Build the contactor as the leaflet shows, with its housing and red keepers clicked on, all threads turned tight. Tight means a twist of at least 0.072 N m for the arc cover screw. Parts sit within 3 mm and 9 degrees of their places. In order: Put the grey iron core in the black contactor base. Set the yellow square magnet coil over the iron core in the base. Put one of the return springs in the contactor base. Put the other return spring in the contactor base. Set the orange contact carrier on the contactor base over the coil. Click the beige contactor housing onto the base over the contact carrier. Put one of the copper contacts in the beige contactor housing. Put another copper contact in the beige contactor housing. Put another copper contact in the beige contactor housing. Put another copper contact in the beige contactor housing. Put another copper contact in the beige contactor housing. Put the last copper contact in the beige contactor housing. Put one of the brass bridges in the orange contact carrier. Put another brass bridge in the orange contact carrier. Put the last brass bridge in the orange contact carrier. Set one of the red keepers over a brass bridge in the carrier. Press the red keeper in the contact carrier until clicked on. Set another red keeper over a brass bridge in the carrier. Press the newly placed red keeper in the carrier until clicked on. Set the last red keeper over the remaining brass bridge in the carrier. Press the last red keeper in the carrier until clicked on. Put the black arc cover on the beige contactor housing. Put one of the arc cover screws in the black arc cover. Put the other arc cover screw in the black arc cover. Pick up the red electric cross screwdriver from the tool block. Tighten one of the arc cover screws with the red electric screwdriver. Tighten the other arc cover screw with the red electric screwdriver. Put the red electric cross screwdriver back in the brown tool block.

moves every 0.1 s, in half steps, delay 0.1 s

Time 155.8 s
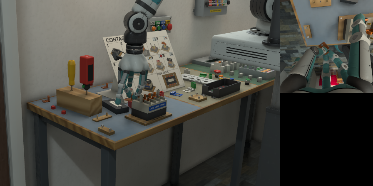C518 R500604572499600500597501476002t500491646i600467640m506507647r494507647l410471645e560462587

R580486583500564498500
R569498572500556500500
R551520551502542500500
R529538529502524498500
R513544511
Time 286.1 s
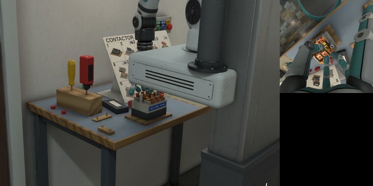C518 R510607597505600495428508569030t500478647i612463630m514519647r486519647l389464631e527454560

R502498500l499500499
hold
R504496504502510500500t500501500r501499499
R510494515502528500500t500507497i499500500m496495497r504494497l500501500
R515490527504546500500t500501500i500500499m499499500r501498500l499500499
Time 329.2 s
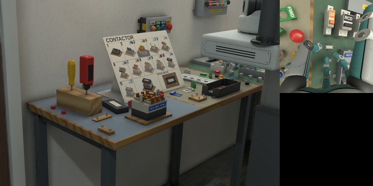C518 R637621771489590542599511503034t500475647i613463629m515520647r485520646l387464629e629485682

R495474488496502500500
R490452479490506501500
R482462464480510502500
R477492450472516503500
R475508444468520501500
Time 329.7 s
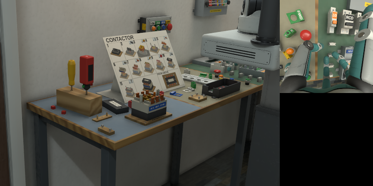C518 R634615765490594533599512496034t500475647i613463629m515520647r485520646l387464629e627479679

R472510442466520501500
R474516440466520499500
R474522440466520497500
R480534456476516498500
R488546475486508499500
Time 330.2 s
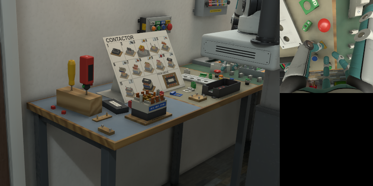C518 R627620749494600505597507475034t500475647i613463629m515520647r485520646l387464629e622480680

R497536488
R500514496
hold
R500498496500502500500
hold
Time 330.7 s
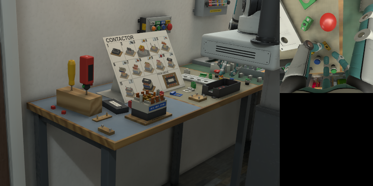C518 R626627747494600501596506472034t500475647i613463629m515520647r485520646l387464629e622485683

hold
Rt500504500
hold
hold
hold
Rt500501500
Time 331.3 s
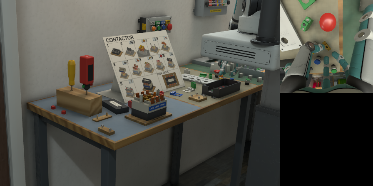C518 R626627747494600501596506472031t500480647i613463629m515520647r485520646l387464629e622485683

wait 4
R500518498500498500500
R498540500
R498538500
R500522500
hold
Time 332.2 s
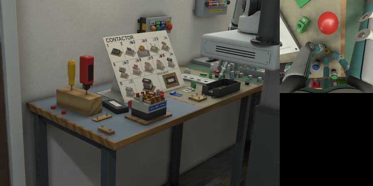C518 R626633748494600501596506473031t500480647i613463629m515520647r485520646l387464629e622490685

R500502496
hold
R500500496t500499500
Rt500502500m498498500r501499500
Rt500505500m496496500r503496500
hold
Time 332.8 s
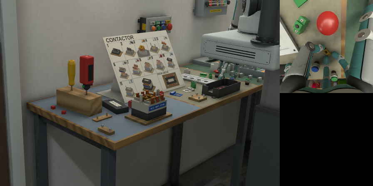C518 R626634748494600501596506473030t500480647i613463629m515520647r486520646l387464629e622490686

Rt500500499m496495500r503496500
Rt500498500m496495500r503496500
Rm496495499r500500499
Rt500501500m498498499r501499499
Rt500505498i499501501m497497497r503497498l502500502
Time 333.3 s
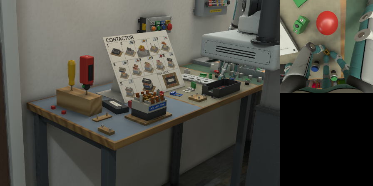C518 R626634748494600501596506473022t500482647i613463629m511515648r488515647l387464629e622490686

Rt500508496i496502504m496494496r505494497l505502505
Rt500509495i493502506m495493495r506493496l506502505
Rl506502505
Ri494502505l506502505
Ri494502505l506502505
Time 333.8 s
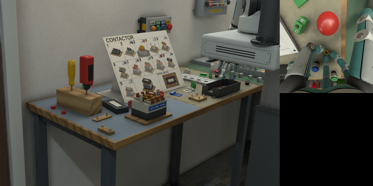C518 R626634748494600501596506473020t500483646i607465634m511514646r488515646l394466635e622490686

Ri494502505m494495497l506502505
hold
hold
R500494496
R500490496
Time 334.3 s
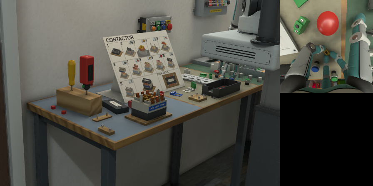C518 R626634748494600501596506473020t500483646i600467640m511514647r488515646l400468640e622490686

R500486498
R500484498
hold
hold
hold
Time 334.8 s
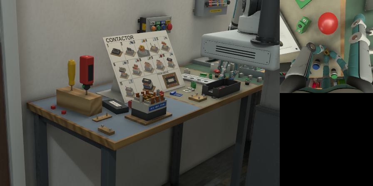C518 R626632748494600501596506473020t500483646i600467640m511514647r488515646l400468640e622489685

R497464494502496500500
R492434485502492500500
R474424460502480500500
R454436436500468498500
R436458418500458498500
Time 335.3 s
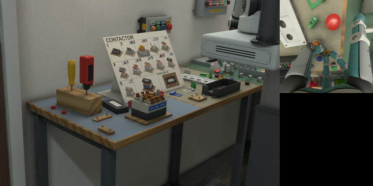C518 R623621744494600502598506480020t500483646i600467640m511514647r488515646l400468640e620479680

R431478408500452498500
R430488404500450498500
R429488406500448498500
R429488406500448498500
R430488404500450498500
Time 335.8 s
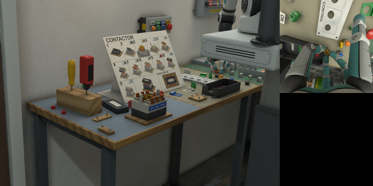C518 R605615720497600500597503524020t500483646i600467640m511514647r488515646l400468640e609464669

R430488404500450498500
R430488404500450500500
R431490406498450500500
R431490406498450498500
R431488406498450498500
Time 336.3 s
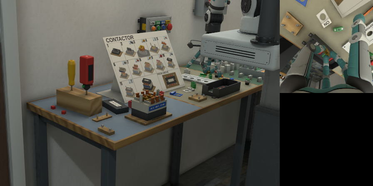C518 R586612695499600500575501566020t500483646i600467640m511514647r488515646l400468640e597455657

R431488406498452500500
R431488406498450500500
R431488406498450500500
R431488406498450500500
R431490406496450500500
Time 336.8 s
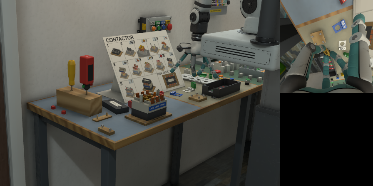C518 R567609670501600499537501593020t500483646i600467640m511514647r488515646l400468640e585450643

R431490408496450500500r507495496
R431488408496450500500
R431488408496450500500
R429488408496450500500
R429488408494450501500
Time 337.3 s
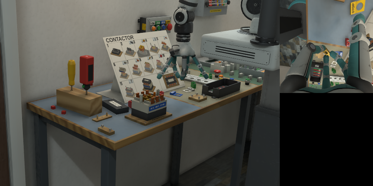C518 R548606644503600498490502599020t500483646i600467640m511514647r488515646l400468640e575448628

R429488406494450501500
R429488406494452501500
R429488408494452503500
R431490410494452503500
R438494418494456501500
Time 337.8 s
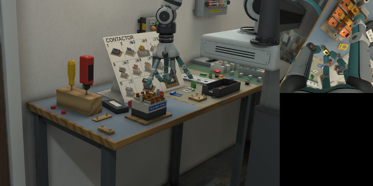C518 R529604619505600497446506584020t500483646i600467640m511514647r488515646l400468640e568449613

R459514446496470500500
R480530476498486502500
R493524495
hold
hold
